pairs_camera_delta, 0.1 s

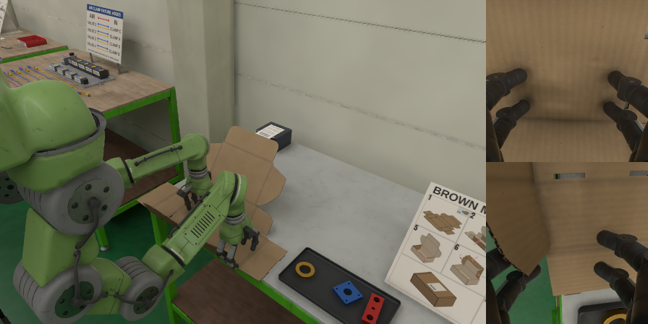R -10 260 1028, 8 78 63, 64 -52 56, 60, tips 19 -38 146, 18 38 147, -18 37 146, -18 -37 147. L -137 163 1215, 3 83 56, -77 -34 54, 79, tips 18 47 146, 18 -47 146, -18 -48 147, -18 48 146. Base. Camera 1614, 0 -84 -54

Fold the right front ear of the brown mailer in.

R: position x=+14 y=-20 z=+27 rotation rx=+0.2 ry=+0.1 rz=-0.1 grip=-1 thumb thumb_x=+0 thumb_y=+1 thumb_z=+0 index index_x=+0 index_y=+1 index_z=+0 middle middle_x=+0 middle_y=+0 middle_z=+0 ring ring_x=+0 ring_y=+0 ring_z=+0 | L: position x=-3 y=+16 z=+9 rotation rx=+0.5 ry=-0.3 rz=+0.1 grip=+4 thumb thumb_x=-1 thumb_y=+0 thumb_z=+1 index index_x=+0 index_y=-4 index_z=+1 ring ring_x=+0 ring_y=+2 ring_z=+0 | base forward=+0 left=+0 turn_left=+0.0
